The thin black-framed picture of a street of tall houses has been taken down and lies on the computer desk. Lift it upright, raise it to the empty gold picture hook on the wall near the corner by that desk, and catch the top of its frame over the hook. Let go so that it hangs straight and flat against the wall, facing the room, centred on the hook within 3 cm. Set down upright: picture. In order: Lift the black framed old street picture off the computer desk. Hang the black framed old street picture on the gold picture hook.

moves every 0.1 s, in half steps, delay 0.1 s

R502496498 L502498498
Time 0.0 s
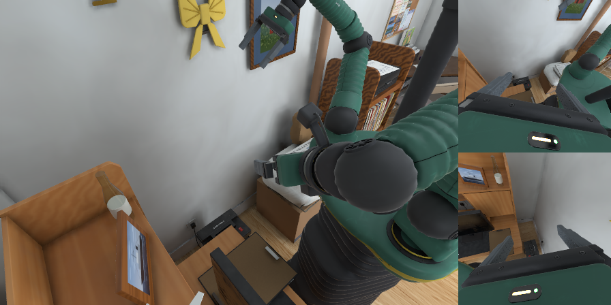C541 R510577457434573482447472580110e611580482 L521592340486563576599503516110e600547323

E496490
E485466
E469433
R504498498 E455401
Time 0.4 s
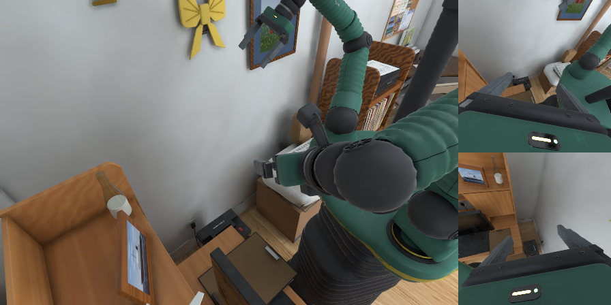C541 R510577457434573482447472580110e611580481 L521592340486563576599503516110e600547323

E445380
E443374
E448385
E460411
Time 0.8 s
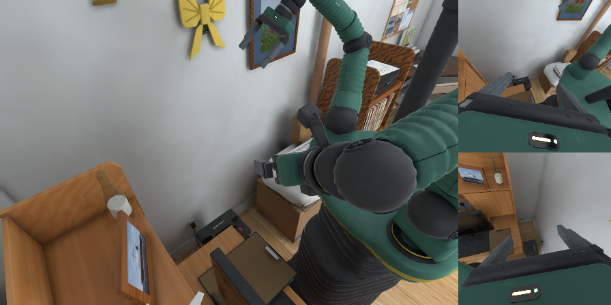C541 R510578457434573482447472580110e611580482 L521592340486563576599503516110e600547323

E476447
hold
hold
hold
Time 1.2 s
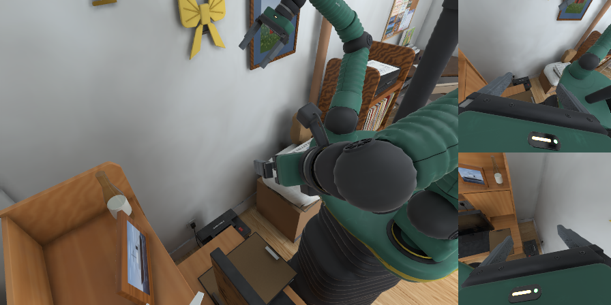C541 R510578457434573482447472580110e611580482 L521592340486563576599503516110e600547323

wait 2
R503496496
B499499500
B494495503
B486488508
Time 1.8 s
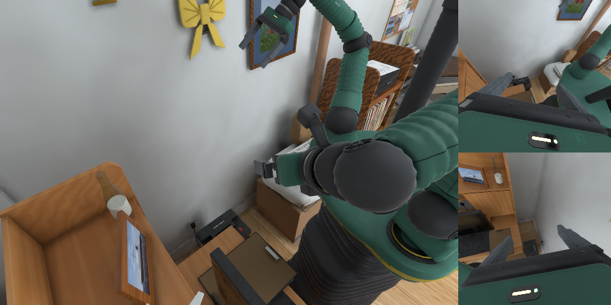C541 R510577457434573482447472580110e611580483 L521592339485563576599503517110e601547324

B477480513
B469472518
B462466522
B457461525
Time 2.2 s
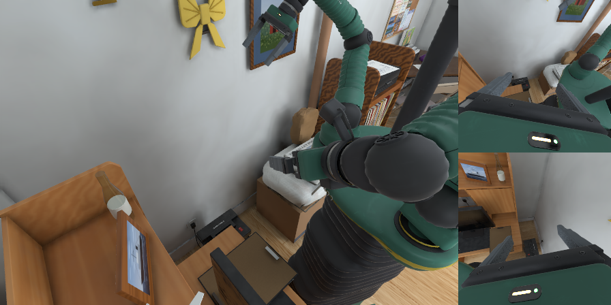C541 R516577464435573479443472577110e616580496 L534592347482563576598503522110e615547337

B454458526
B453457527
B453459527
B456461525
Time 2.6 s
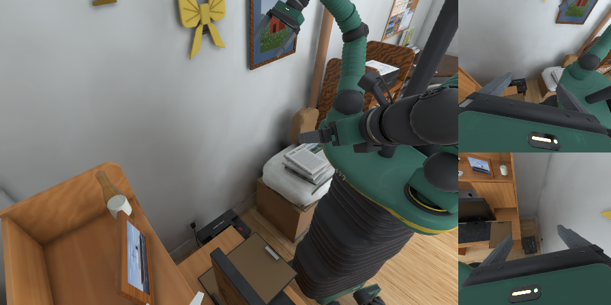C541 R525577481437573473437472572110e622580519 L552591367475563573596503529110e633547360

B461465522
B467471519
B475478515
B484485510
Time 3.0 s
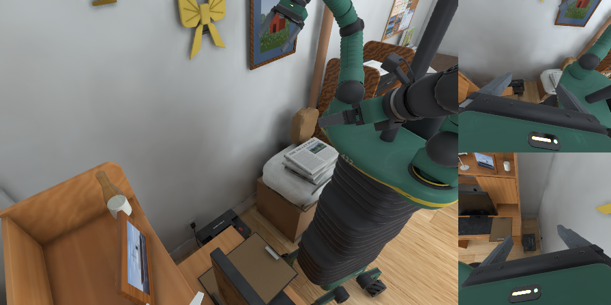C541 R532577493439573469433472569110e625580535 L565591380471563572594503535110e645547377

B493494504
hold
hold
L501500487
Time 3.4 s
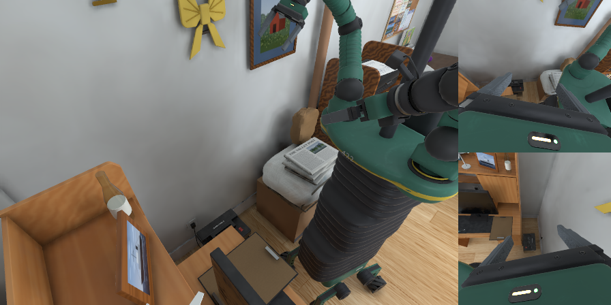C541 R531577492439573469432472568110e626580537 L565592380470563572593503536110e647547379

hold
hold
hold
hold
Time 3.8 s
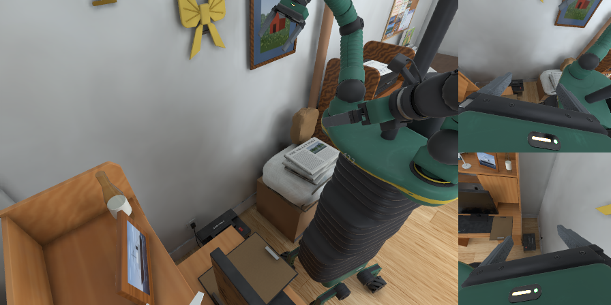C541 R532577492439573469432472568110e625580537 L566592380471563572593503536110e647547379

hold
hold
hold
R505498495 L505500495
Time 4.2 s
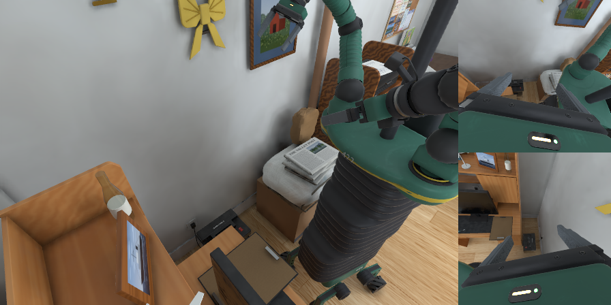C541 R531578493439573469432472568110e625580537 L565592380471563572593503536110e647547379

R505504497e500508500 L505504497e500508500
R504512499e500516500 L504512499e500516500
R502522499e500526500 L502522499e500526500
R502530499e500534500 L502530499e500534500
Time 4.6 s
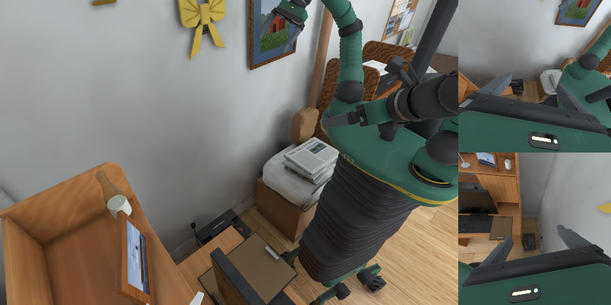C541 R531581492439573469432472568110e625583537 L566595380471563572593503536110e647550379

R502538499e500542500 L502540499e500542500
R503544497e501546502 L501546498e500544500
R503552497e503550503 L503552497e500544500
R503550497e503548503 L503550497e500544500
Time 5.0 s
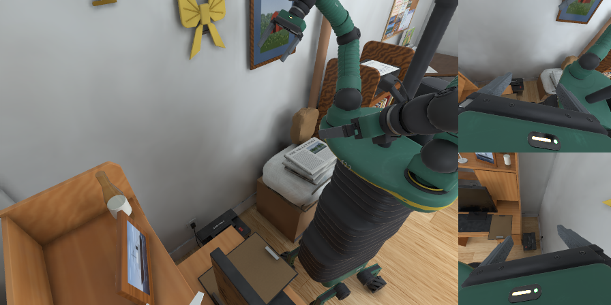C541 R531591492439573469432472568110e626593538 L565605380471563572593503536110e647559379

R504542499e501544502 L504544499e500544500
R504538499e498542501 L504540499e500542500
R503540497e500542500 L503540497e500542500
R503538497e499540498 L503538497e500542500
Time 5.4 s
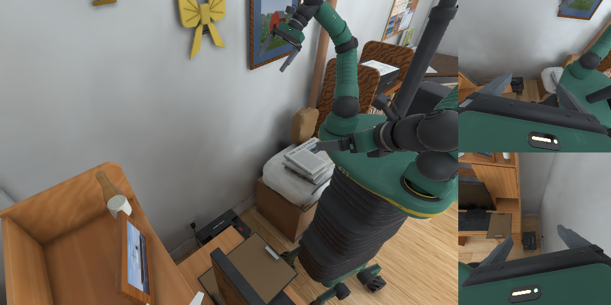C541 R531600493439573469432472568110e626602538 L566614380471563572593503536110e647568379

R501538498e500542500 L501540498e500542500
R501538498e498542501 L502538499e500542500
R504538499e500542500 L504538499e500542500
R504538499e500542500 L503540497e500542500
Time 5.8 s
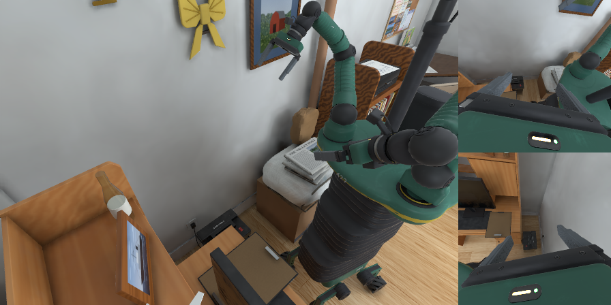C541 R531609493439573469432472568110e626611538 L565623380471563572593503536110e647577379

R504538499e500542500 L503540497e500542500
R503538497e499540498 L502538499e500542500
R501540498e500542500 L502540499e500542500
R501538498e500542500 L503540497e500542500
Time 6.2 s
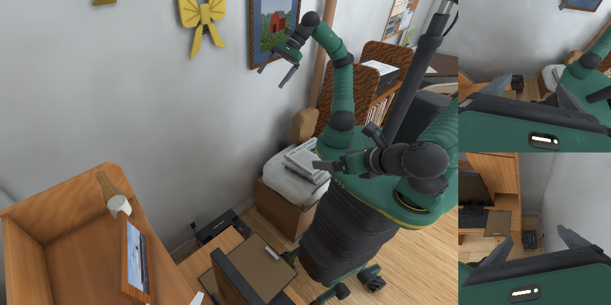C541 R531618493439573469432472568110e626620538 L565632380471563572593503536110e647586379

R503540497e500542500 L503540497e500542500
R503536497e500540500 L503538497e500542500
R504538499e500542500 L502538499e500542500
R504538499e500542500 L502540499e500542500
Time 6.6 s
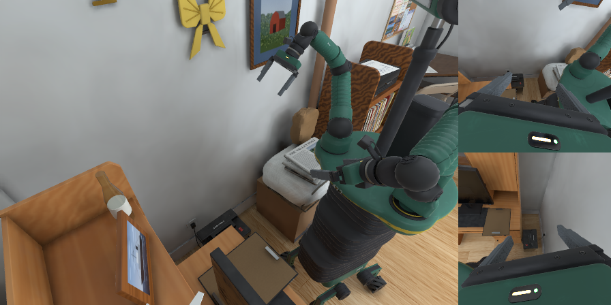C541 R531627493439573469432472568110e626629538 L566641380471563572593503536110e647595379

R502538499e500542500 L502540499e500542500
R501538498e500542500 L503540497e500542500
R501540498e500542500 L503540497e500542500
R503538497e500542500 L503538497e500542500
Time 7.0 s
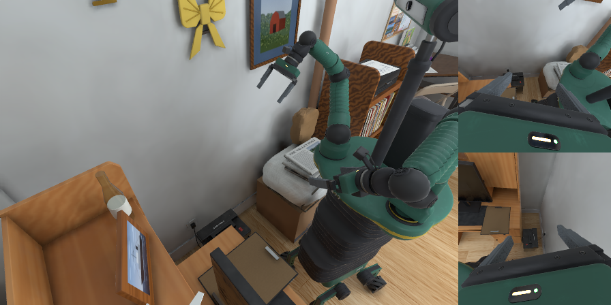C541 R531636493439573469432472568110e626638538 L566650380471563572593503536110e647604379

R504538499e500542500 L502538499e500542500
R504538499e500542500 L502540499e500542500
R502536499e499540498 L501538498e500542500
R501530498e497536497 L503530497e500542500
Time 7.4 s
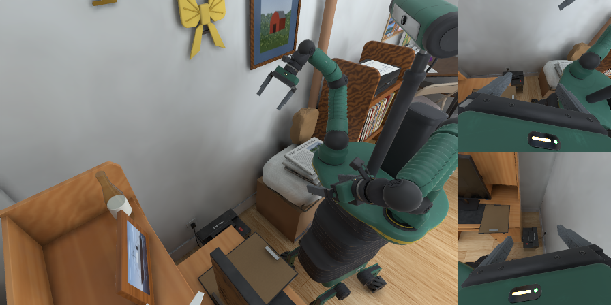C541 R531644493439573469432472568110e626646538 L565659380471563572593503536110e647613379

R501520498e497528497 L503520497e500536500
R503510497e498518499 L504512499e500522500
Re500506500 L502504499
hold
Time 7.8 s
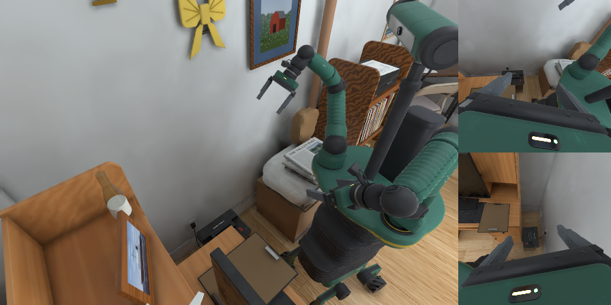C541 R531647492439573469432472568110e625650537 L566662380471563572593503536110e647618379

hold
R502500499
hold
hold
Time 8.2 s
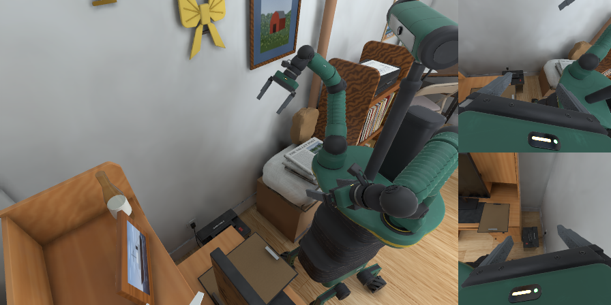C541 R531648493439573469432472568110e625650537 L566662380471563572593503536110e647617379

E508509
E528534
E555567
E581599
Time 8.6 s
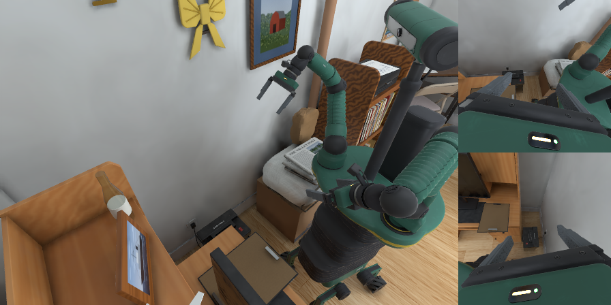C541 R531648493439573469432472568110e625650537 L566662380471563572593503536110e647617379

E598619
E601623
E591610
E567581
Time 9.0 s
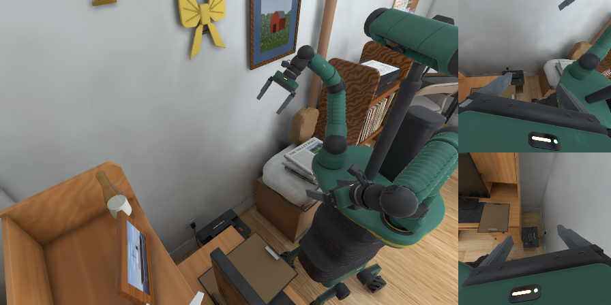C541 R531648493439573469432472568110e625650537 L566662380471563572593503536110e647617379

hold
hold
hold
hold
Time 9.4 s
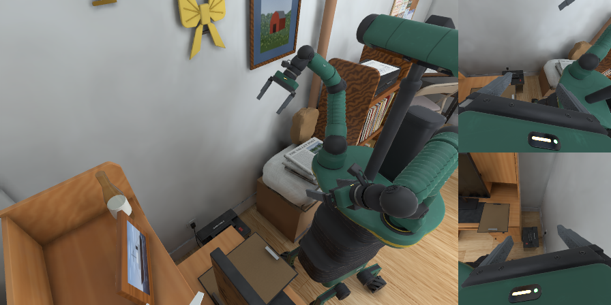C541 R531648493439573469432472568110e625650537 L566662380471563572593503536110e647617379

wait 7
R502496496500500500460 L502502496500500500460
R499498493497500501460 L492518488501504503460
R493500491495498502462e485512511 L480540481501506507462
R486502486495498502500e474518515 L468566472504510512500e445510482
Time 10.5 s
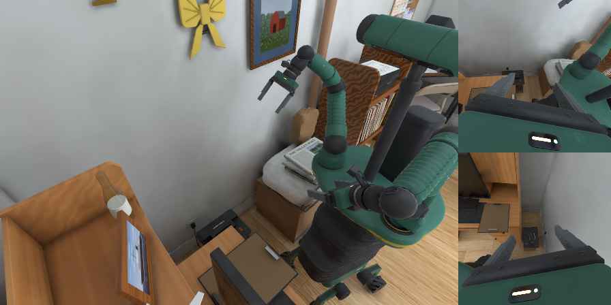C541 R531648492439572468432473568083e624651538 L564665379471562572594504534083e644618377

R482504482493498501500e472518516 L464584466505512515500
R480504481492498503500e474518515 L464596468504514517500
R482504482492498503500e474520515 L467598465503512519500
R483504482492498503500e473520513 L474598470502512520500
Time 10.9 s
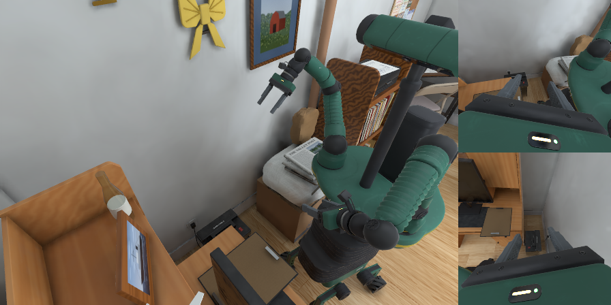C541 R527649489438570464431475568066e618655541 L557683372471557577596513526066e628622371

R483506482493498501500e476518512 L481600473502510520500
R483508482493498501500 L485602474503508523500
R481508483492498503500 L488602476503508523500
R481506483492498503500 L493604480503508525500
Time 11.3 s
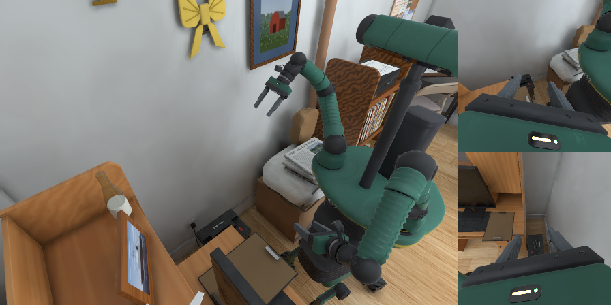C541 R522651485438567459431478569066e614658543 L552705367469550581594528519066e614631362

R483506482492498503500 L495604485502506527500
R485508485495500502500 L500604489503504529500e450560453
R484510487495500502500 L503604493503502529500e454566453
R484510487495500502500 L505604498502500531500e462572450
